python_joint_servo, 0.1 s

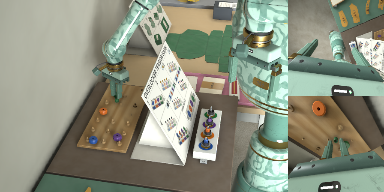R joints 24 72 -74 64 108 -45 -7, 251 -602 48, -1 0 -100, 9 -100 0, 23. L joints 115 35 -103 111 -103 102 -139, 389 134 467, 0 0 -100, 0 -100 0, 110. Torso joints 548. Base. Camera 1264 729 1080, -56 -64 -53, -75 66 -1
right.servo_j([0.427, 1.257, -1.298, 1.119, 1.876, -0.787, -0.125])
right.gripper.move(0.023)
left.servo_j([2.011, 0.618, -1.802, 1.938, -1.794, 1.776, -2.428])
left.gripper.move(0.110)
torso.move(0.548)
base.move(0.000, 0.000, 0.000)

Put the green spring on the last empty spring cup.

right.servo_j([0.425, 1.249, -1.299, 1.109, 1.875, -0.784, -0.127])
